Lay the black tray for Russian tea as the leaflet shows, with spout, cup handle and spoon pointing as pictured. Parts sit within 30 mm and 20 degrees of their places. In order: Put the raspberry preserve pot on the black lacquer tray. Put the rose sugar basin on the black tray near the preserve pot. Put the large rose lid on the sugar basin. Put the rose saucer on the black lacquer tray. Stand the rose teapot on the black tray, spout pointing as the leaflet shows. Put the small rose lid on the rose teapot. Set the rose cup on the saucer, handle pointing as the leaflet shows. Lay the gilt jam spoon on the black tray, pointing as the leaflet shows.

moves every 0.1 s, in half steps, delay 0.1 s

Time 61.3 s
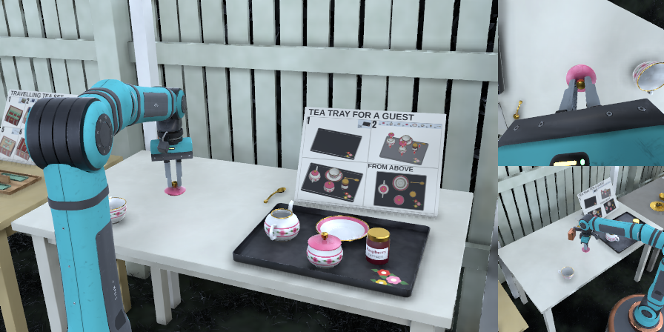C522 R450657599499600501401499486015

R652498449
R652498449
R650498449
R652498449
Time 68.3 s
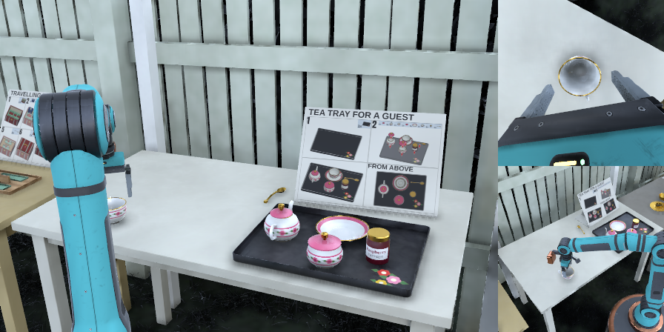C522 R397670611500600500402500482108

R502546501500484500500
R502556499500490500500
R502552499
R501542498
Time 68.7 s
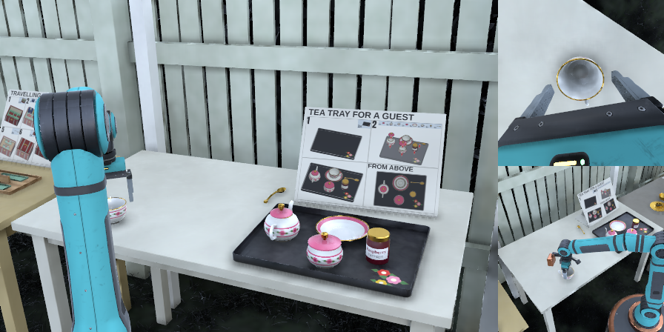C522 R397677612500600500403500475108

R499524498
hold
R499504496
R499500498500500500471
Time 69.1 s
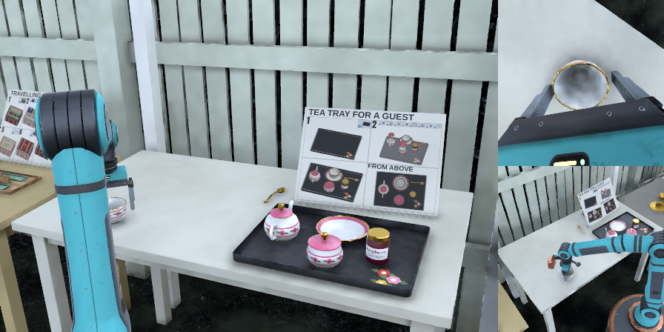C522 R397681612500600500403500474108

hold
hold
hold
hold
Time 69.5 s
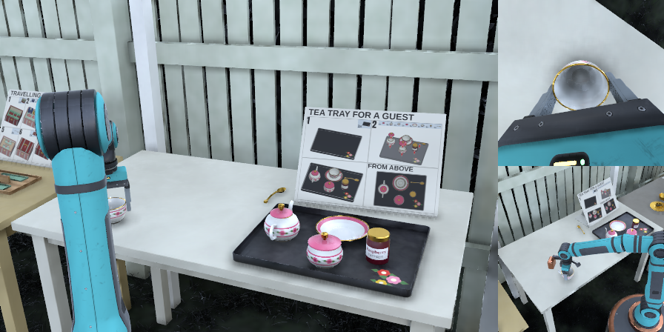C522 R397681612500600500403500474087

hold
R501470498500506500500
R503442497500514500500
R513402494502526499500
R524376491502536499500
R548366486500544500500
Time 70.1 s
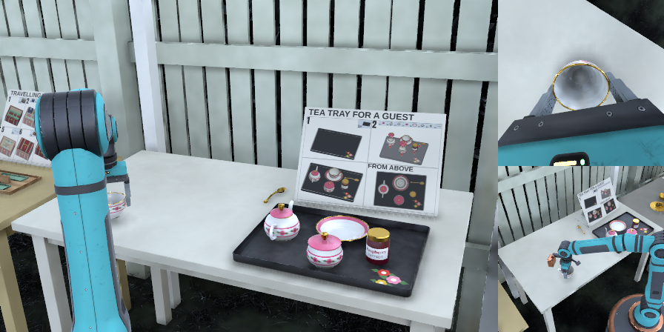C522 R398675612500600500402500480087

R572372483500548500500
R598392477500550500500
R619416473499550498500
R635444468499550498500
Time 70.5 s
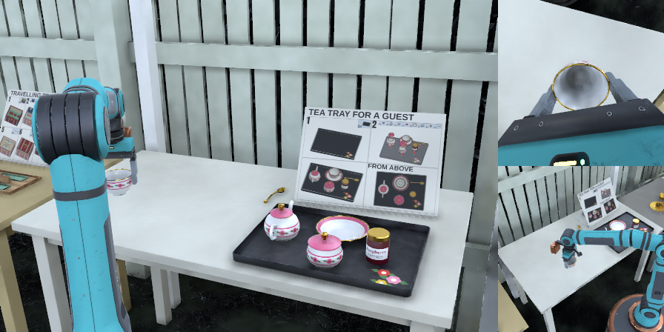C522 R409655609499600500400499507087

R645466467499548498500
R649484466499548498500
R652492465499548498500
R652496465499550498500
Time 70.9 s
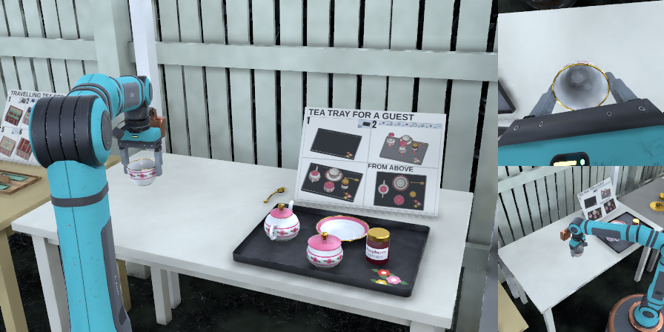C522 R430649605499600500405499532087

R652498465499550498500
R652498465499550498500
R652498465499550498500
R654498465499550498500
